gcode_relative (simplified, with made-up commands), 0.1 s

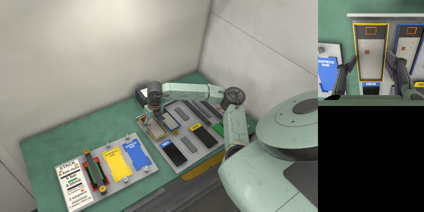R 705 62 51, 0 1 -100, 4 -100 -1, 75. Base. Camera 62 479 1021, 56 -39 -73, -53 -84 4

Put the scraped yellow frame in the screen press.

G91 G1 X-3.9 Y10.5 Z14.7 A0.0 B-0.1 C-0.5 S72.3
